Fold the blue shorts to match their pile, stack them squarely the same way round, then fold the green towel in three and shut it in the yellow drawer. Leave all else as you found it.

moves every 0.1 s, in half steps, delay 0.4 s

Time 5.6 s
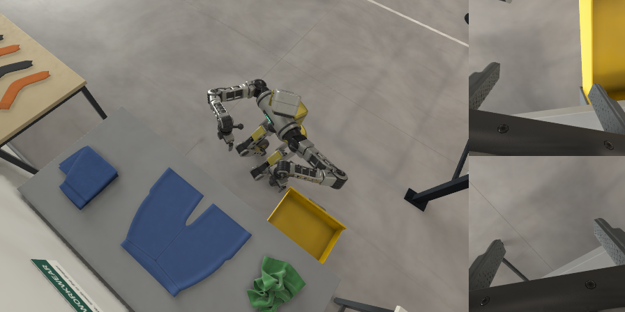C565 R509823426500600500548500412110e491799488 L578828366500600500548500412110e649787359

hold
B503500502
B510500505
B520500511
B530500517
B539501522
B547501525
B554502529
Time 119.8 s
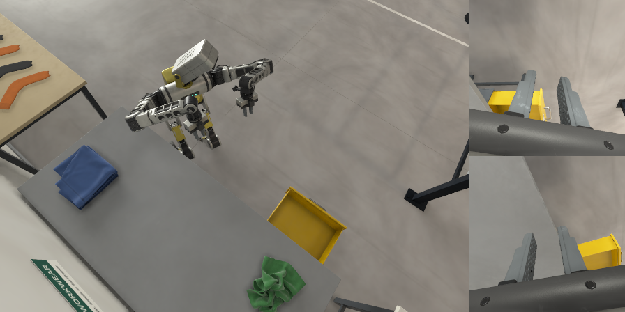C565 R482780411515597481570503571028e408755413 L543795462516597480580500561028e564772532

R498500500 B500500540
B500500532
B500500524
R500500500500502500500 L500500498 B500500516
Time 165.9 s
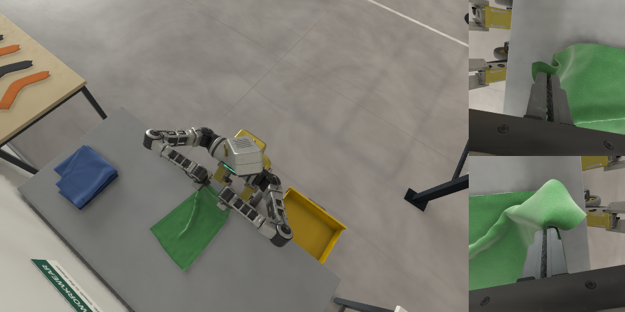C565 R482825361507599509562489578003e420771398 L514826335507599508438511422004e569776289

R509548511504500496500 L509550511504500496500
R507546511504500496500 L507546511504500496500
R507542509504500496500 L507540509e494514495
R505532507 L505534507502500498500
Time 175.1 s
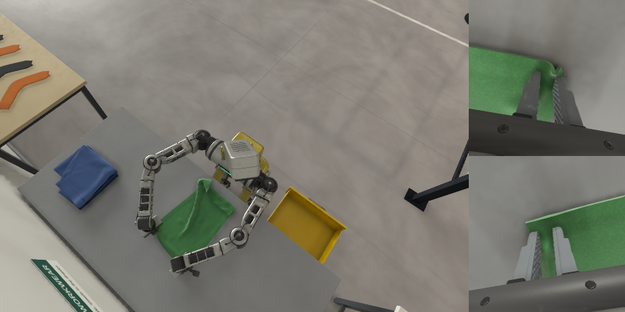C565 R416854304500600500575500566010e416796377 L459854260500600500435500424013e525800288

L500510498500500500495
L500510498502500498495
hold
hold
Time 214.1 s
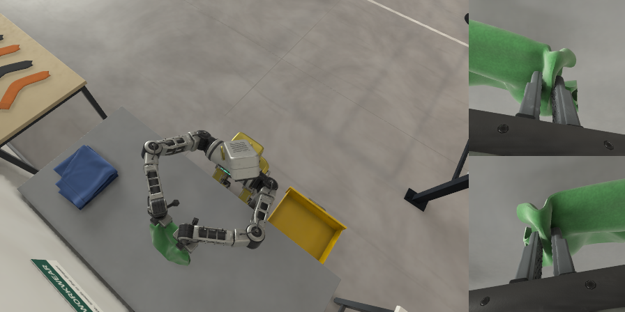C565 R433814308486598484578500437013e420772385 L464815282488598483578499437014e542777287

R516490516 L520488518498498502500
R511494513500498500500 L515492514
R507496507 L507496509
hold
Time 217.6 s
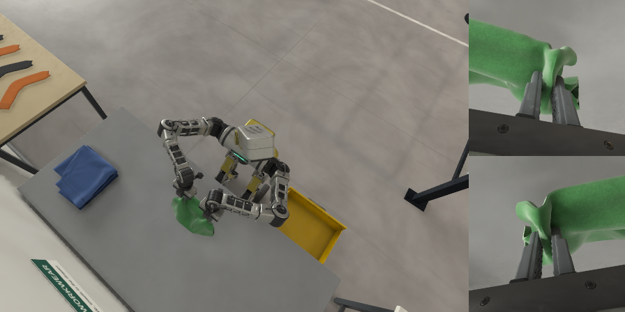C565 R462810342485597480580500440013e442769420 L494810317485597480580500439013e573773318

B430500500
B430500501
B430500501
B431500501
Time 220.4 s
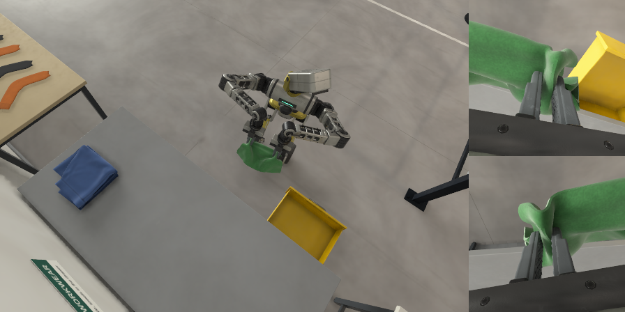C565 R550809414489597477591500459013e512769483 L587810397490597477591500459013e662773412

B500500579
B500500580
B500500581
B500500582
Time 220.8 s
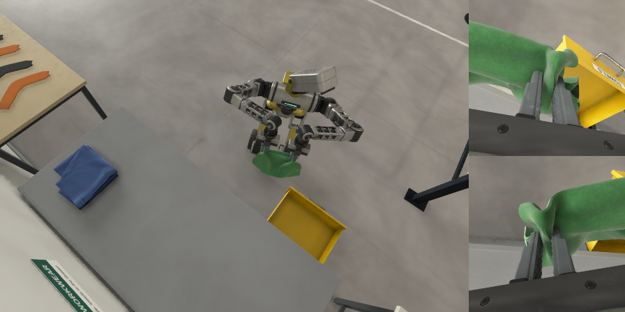C565 R573810402495597475598500480013e521769461 L613810393495597476598500480013e683773424

B500500582
B500500581
B500500579
B500500577
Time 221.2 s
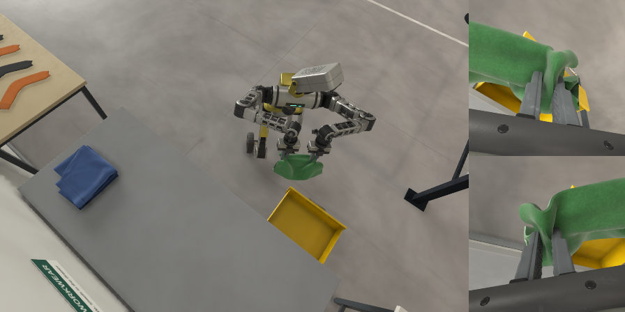C565 R598810395500597475600500502013e537769439 L639810395501597475600500501013e703773444

B500500574
B500500570
B500500564
B500500559
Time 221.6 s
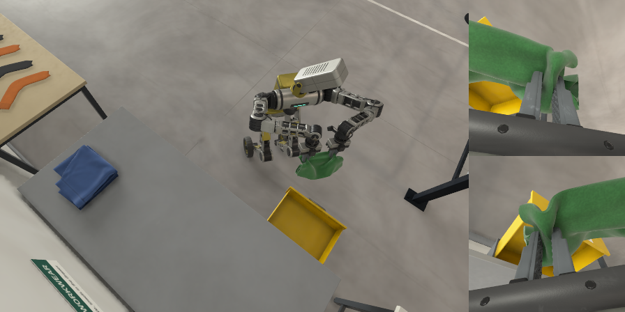C565 R631810394507597476596500529013e557769422 L670810406507597476596500529013e717773467

B500500554
B500500548
B500500541
B500500533
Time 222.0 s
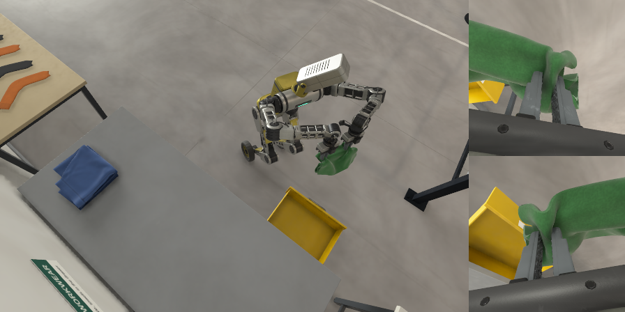C565 R652810399511597477589500546013e576769412 L688810417511597478589500545013e724773488

R498500500 L500500498 B500500526
B500500518
R498500498 B500500510
L498500500 B501500503
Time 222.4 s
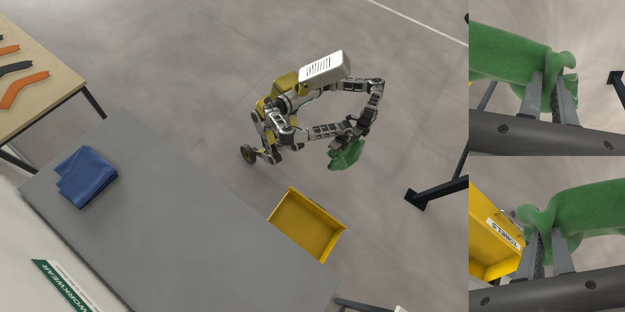C565 R667810405515597479582500558013e590769407 L701810428514597480582500557013e727773502

B506500500
B514500500
R500500498 L502500498 B522500500
B530500500
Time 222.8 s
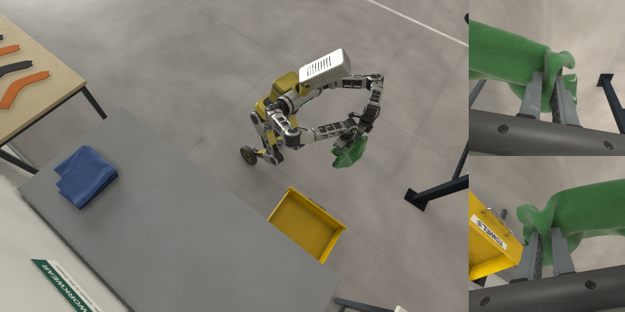C565 R672810407516597480579500561013e593769406 L705810432515597481579500561013e727773506

B537500501
B544500501
B551500501
B556500500
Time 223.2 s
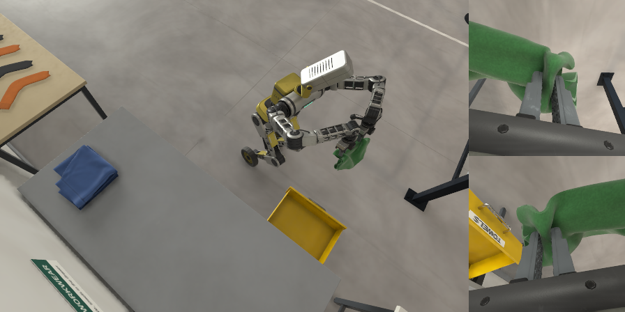C565 R676809402516597480579500561013e599769399 L709810426515597481579500561013e732773498

B560500500
B564500500
B567500501
B569500501
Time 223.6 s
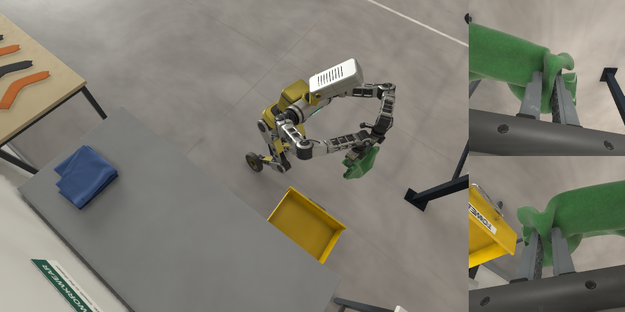C565 R689809386516597480579500562013e612769382 L721810410515597481579500561013e745773481

B569500501
B569500500
B569500500
B567500500
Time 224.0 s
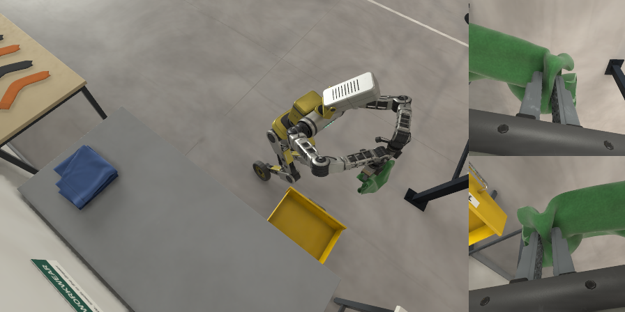C565 R706809363516597480579500562013e630769359 L739810388515597481579500561013e763773458

B564500501
B560500501
B556500500
B550500500
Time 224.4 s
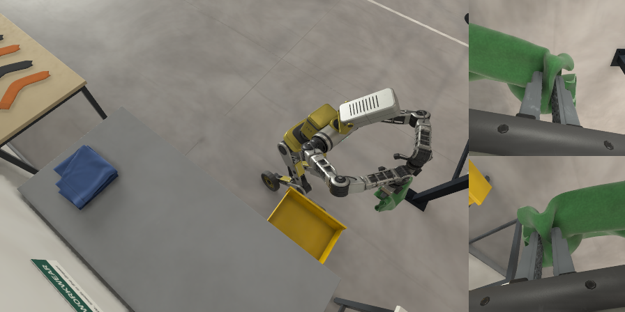C565 R725809339516597480579500562013e649769335 L758810363515597481579500561013e782773435

B544500500
B538500501
B531500501
B522500500
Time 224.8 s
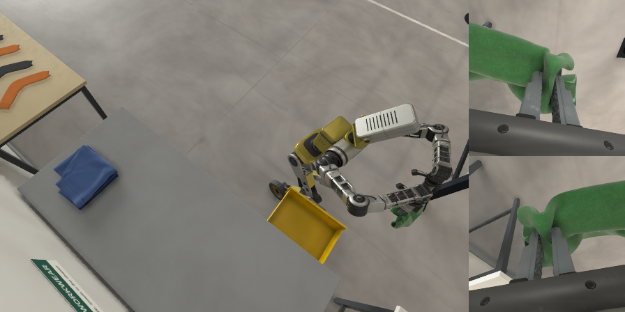C565 R743810316516597480579500562013e664769315 L775810341515597481579500562013e797773415

B514500500
B507500500
B502500497
B500500490
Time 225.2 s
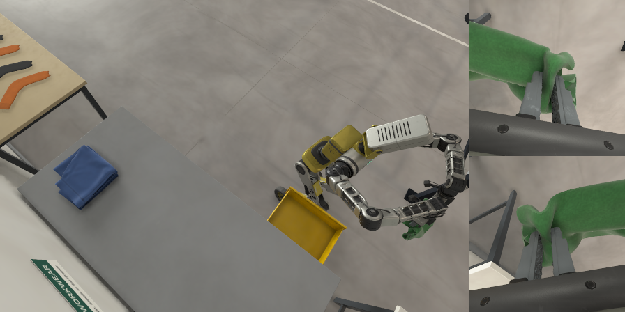C565 R751810306516597480578500562013e673769304 L784810331515597481579500562013e806773404

B501500482
B502500475
L500500498 B503500467
R498500500 L498500500 B504500459
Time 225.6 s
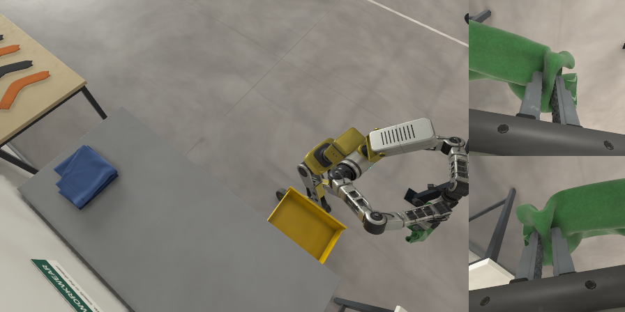C565 R752809304516597480579500561013e673769303 L784810328515597481579500561013e807773401

B504500453
B505500447
R498500500500502500500 B505500441
L500500498 B505499435
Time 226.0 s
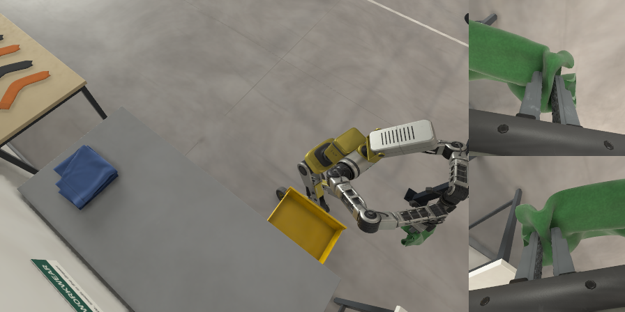C565 R743809299514597479584500555013e663769305 L778810320514597479584500555013e806773390

B506499430
L498500500 B506500426
R498500500 B506500423
B506499421
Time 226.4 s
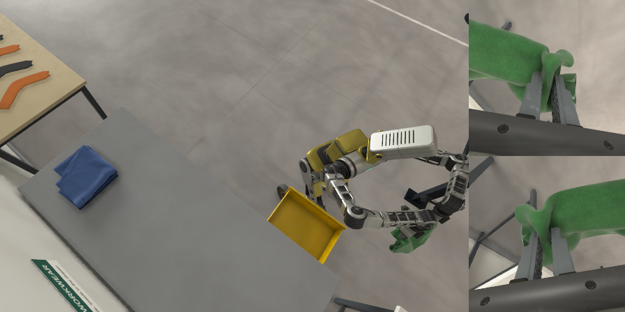C565 R722810290510597476593500537013e646769310 L760810304510597477593500538013e802773369

B507499419
R500500500500502502500 B507500418
B507500418
R500498500 L500498500 B506499419
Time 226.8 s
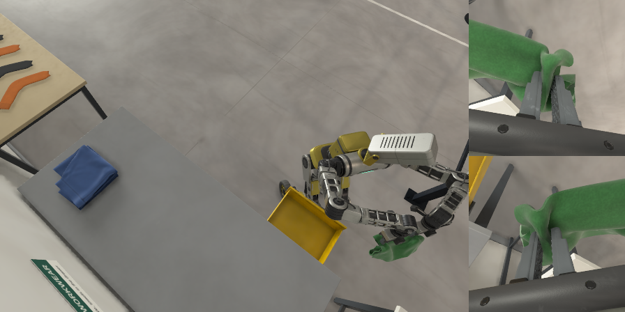C565 R698810285505597475598500517012e625769323 L738810291505597476598500518013e791773343

B506499420
B506500422
B506500424
L502500500 B506500428
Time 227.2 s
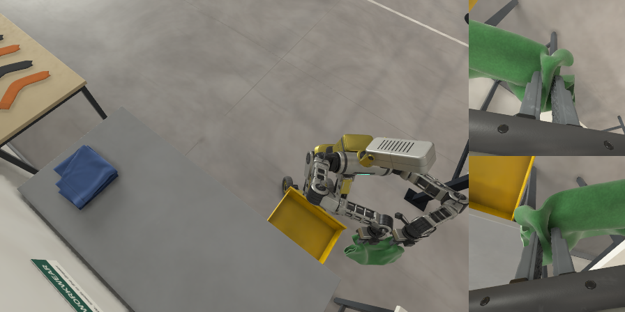C565 R668810286497597475600501492012e608769340 L709810282499597475600500493013e772773319

B506500433
B505500438
B505499443
R500500500 B504499449
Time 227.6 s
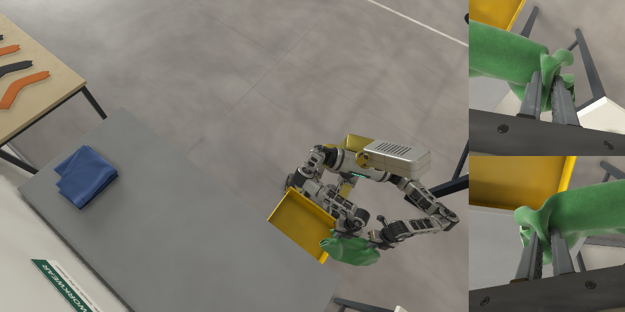C565 R641809294492597476595500468012e596769361 L680810280493597476595500470013e751773301

B504500455
L502500500 B503500462
L502500498 B502500470
B501500478
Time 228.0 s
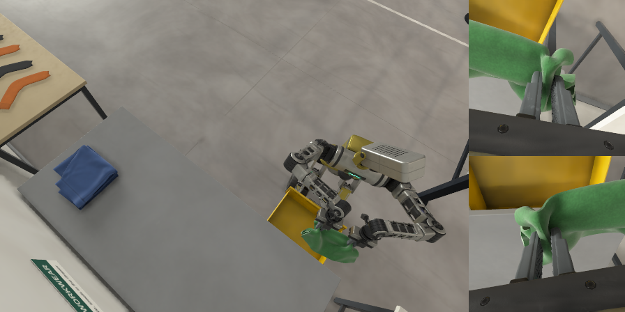C565 R620810305487597478586500450012e590769377 L655810284488597478587499451013e732773292

R502500500 B501500486
R502500498500500500500 L502500498 B501500494
hold
L502500500
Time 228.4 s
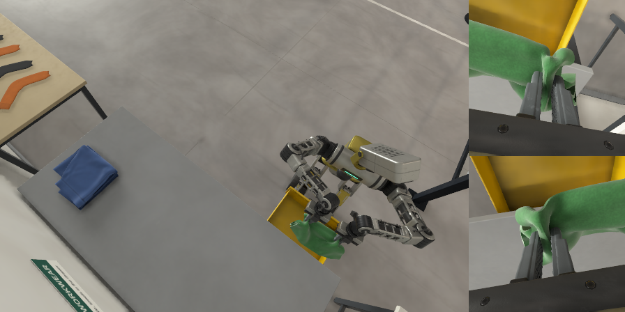C565 R612810312485597480582500442012e588769387 L645810288486597479582500443013e721773288

hold
hold
R500500500 L500500500500500500500
hold
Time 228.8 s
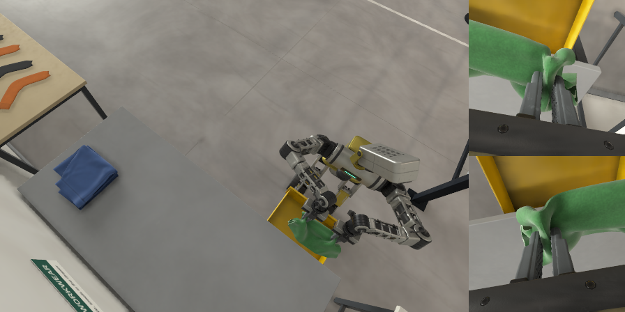C565 R611810312485597480581500441012e588769388 L643810288486597480581500442013e720773287

hold
hold
R499506506 L499506506500502500500
R501516512 L499514512500504500500
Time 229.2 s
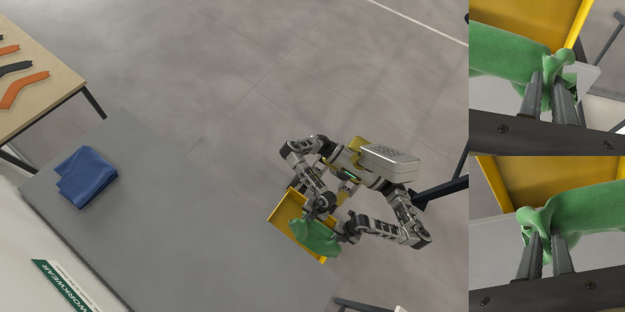C565 R611810312485597480581500441012e588769388 L643810288486597480582500442013e720773287

R500524518500502500500 L498524516
R499528522 L500528518500504500500
R499534526500504498500 L499534522
R499538528 L497538524500504500500
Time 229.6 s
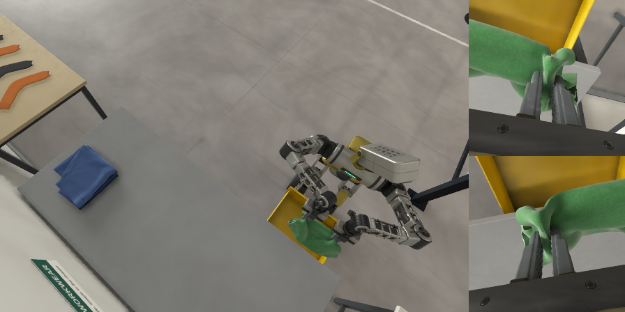C565 R611811314485597480581500441012e587769389 L643811289486597480581500442013e720773287

R499542526502502500500 L497540524
R499542522502502500500 L498540520500504500500
R500544518502504498500 L498544516500506500500
R500546514e491512507 L499546512
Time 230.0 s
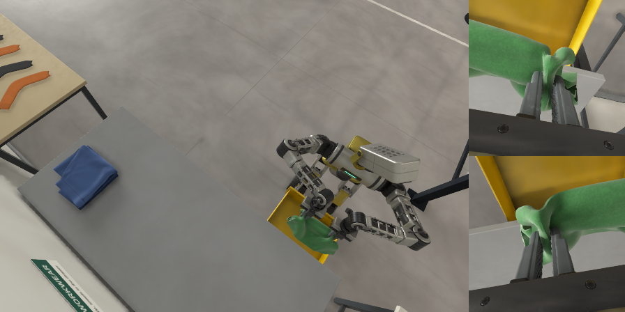C565 R611817318485597480580500439012e583772393 L643818293485597480580500440013e720776286

R499546506500502500500 L499546506502504498500
R498546502500502500500 L500546500e499516494
R498548500 L498548498e501516494
R498548498 L498548498e497522494
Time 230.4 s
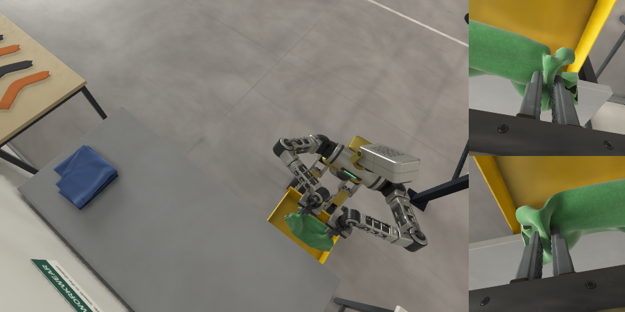C565 R611828323485597481578500438012e581776395 L642828298485597480579500438013e719780284

R496548496502500498500 L498548498502500498500e495524493
R496548496 L496548496e494520495
R496546496 L496548496
R496546496 L496546496
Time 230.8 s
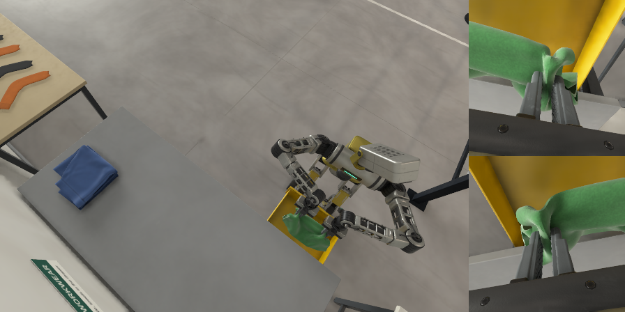C565 R610838323485597481578500438012e579780394 L642838298485597481578500437013e718784283

R496546496502500500500 L498546496
R496548498 L498548496502502498500
R498548498 L498548498
R500548500500502498500e499520490 L498546500
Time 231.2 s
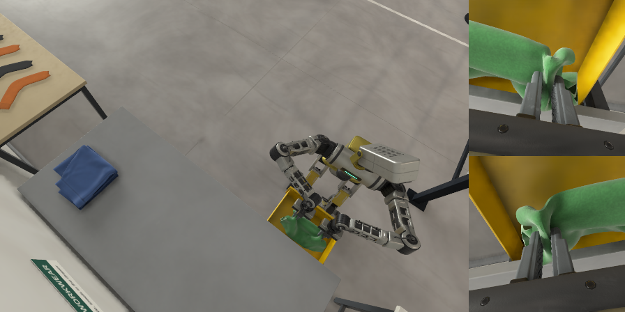C565 R610848322486597482578500438012e578785392 L641848297486598483578500438013e717789282

R504546504504502496500e499516492 L504546504502500498500
R509544511507500495500e499520492 L509546511507500495500
R514542518507500495500e496518498 L514542516507502495500
R518540522507500495500 L518538522507502495500
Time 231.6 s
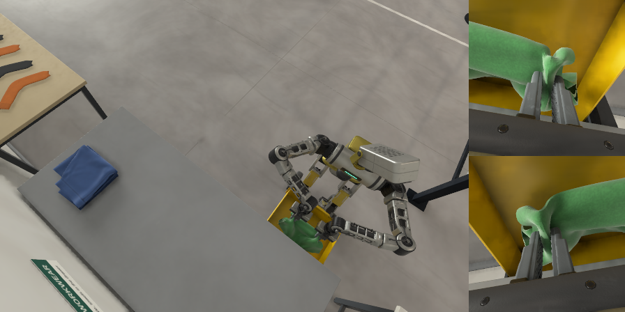C565 R609859321486598483578500438012e578790389 L641859296487598484578500437013e715794281

R521536527507500493500 L521536527507500495500
R521536529509500493500 L523536529509500493500
R523534529511500493500 L523534529511502491500
R525534529511500491500 L525534529511502491500
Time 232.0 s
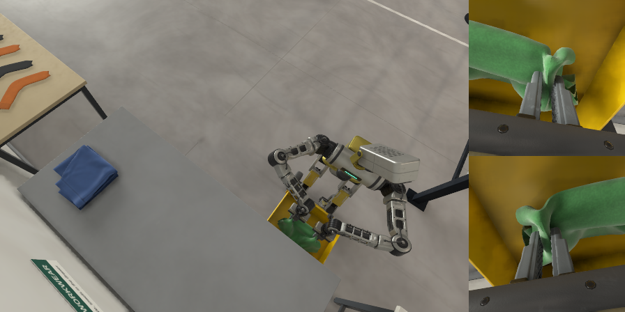C565 R611868324490599488578500438012e577794388 L643868299490599488578500437013e714799281

R521530527509500493500 L523530527509502493500e496512502
R517526524507502495500e498512500 L519526524507500495500
R514522520505502494500e500506498 L514520518504500496500
R512516516504500496500e500506498 L511516513504500496500
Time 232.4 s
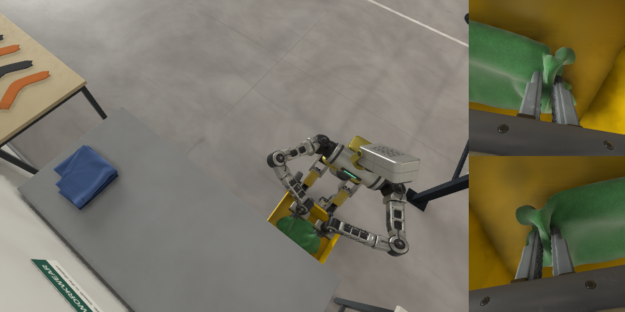C565 R616876330495600495578500438012e577798387 L648876305496600495578500437013e715804280

R507510509 L507512509
hold
L500500500500502500500
hold
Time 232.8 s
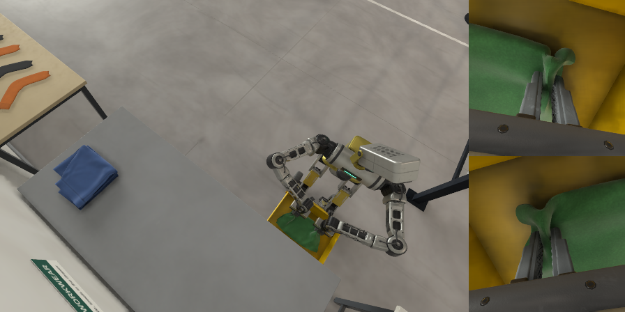C565 R620882335500600499578500437012e577801387 L652882310499600499578500438013e714805280

hold
R500500500
R500504500 L500504500
R500508500 L500508500
R500510500 L500508500
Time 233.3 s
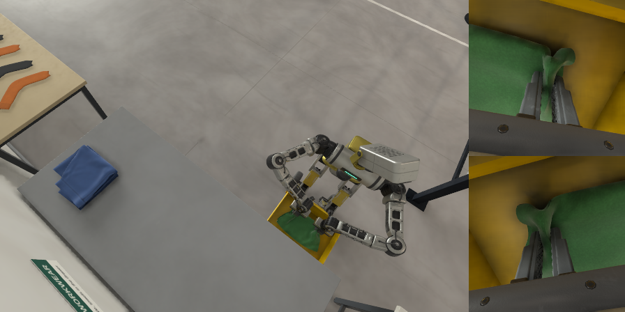C565 R621882336500600500578500438012e577801387 L652883311500600500578500438013e714806280

R500508500 L500508500
R500508500 L500510500
R500510500 L500510500
R500510500 L500510500
R500510500 L500510500
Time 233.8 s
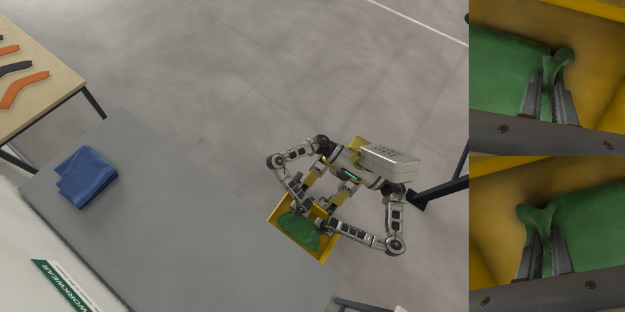C565 R621884336500600500578500438012e577802386 L652884311500600500578500438013e714807280

R500498500 L500498500
L502498500
hold
hold
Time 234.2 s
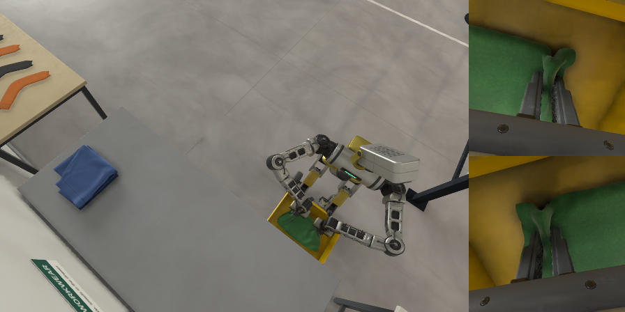C565 R621886336500600500578500438012e577803386 L652885310500600500578500438013e714808281

hold
hold
R489504509500500500540 L511502491500500500540
R480504518500500500540 L522504484500500500540
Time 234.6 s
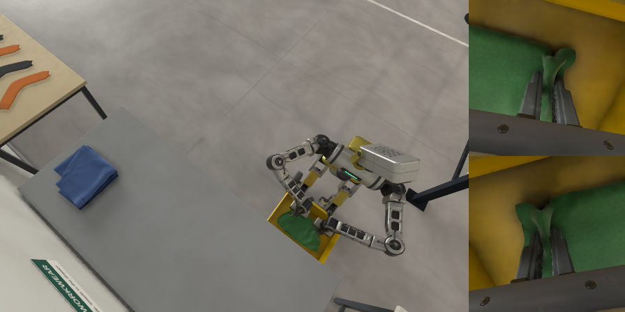C565 R621885336500600500578500437012e577803386 L652885310500600500578500437013e714807280

R480504518500500500540 L522504484500500500529
R483502512500500500521 L516502488
R489502507 L509500491
hold
hold
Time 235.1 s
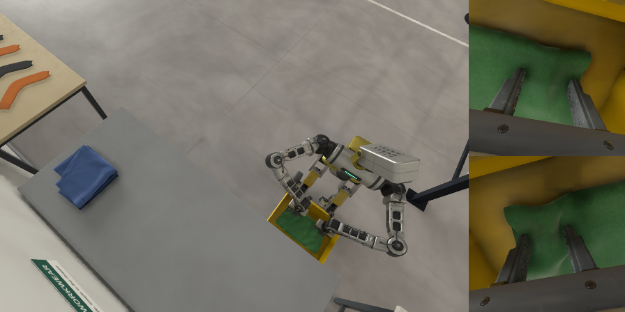C565 R617886339500600500578500438056e575803390 L656886308500600500578500438062e718807279

R500500500
hold
L500502500
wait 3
R500488500 L500488500
R500474500 L500474500
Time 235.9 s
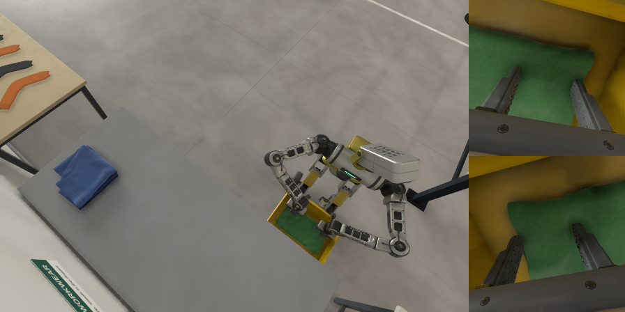C565 R616886339500600500578500438062e575803392 L657886307500600500578500438062e719807279

R500460502 L498462500
R500452500 L498452500
R500444500 L500444500
R500438500e501464510 L500438500e508464503
R500436500e503462512 L502436500e508462501
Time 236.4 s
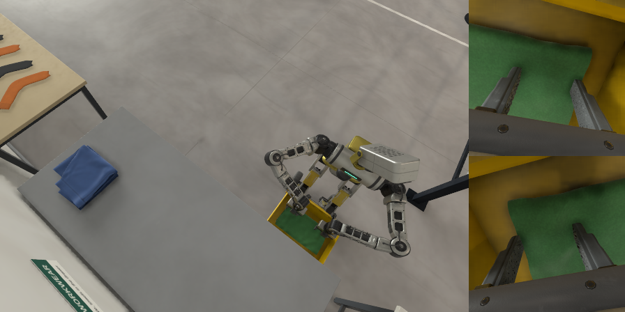C565 R616882340500600500578500438062e574800393 L657882307500600500578500438062e720805279

R502436502 L504436500e510464503
R506436505 L508438501
R507438507 L512438501
R509440507 L518438502
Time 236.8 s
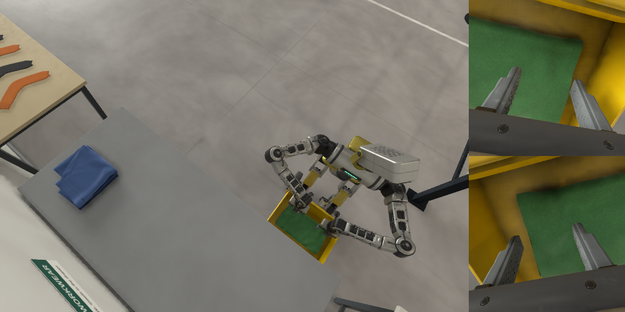C565 R616869339500600500578500438062e575793395 L657869307500600500578500438062e722798279

R511440507500498500500 L522440501
R515440510500492500500 L522440501500508500500
R519442508500486500500 L524442499500516500500
R525444507500480500500e512468497 L530444497500520498500
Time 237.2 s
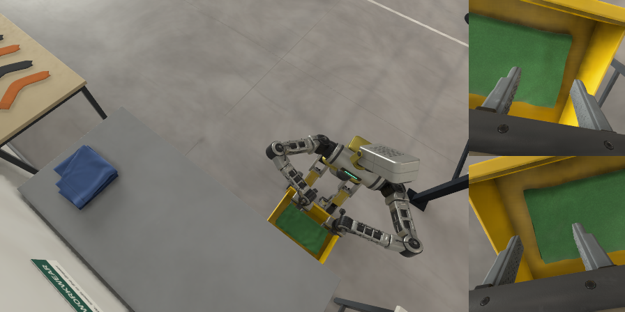C565 R617855341500600500578500438062e575787398 L659855307500600500578500438062e726791280

R532448506502478500500 L535448496500522498500
R534454506502478500500 L535454496500520500500
R532460506500482500500 L531460495500518500500
R528468503500486500500 L525468497500514500500
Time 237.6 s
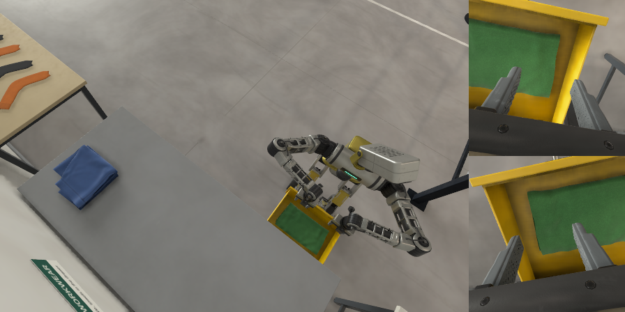C565 R622841343500600499584500446062e577781399 L665841307500600500572500430062e733786281

R520478502500490500500 L520478498500510498500
R512488501 L512488499500506498500
R504496500500498500500
hold
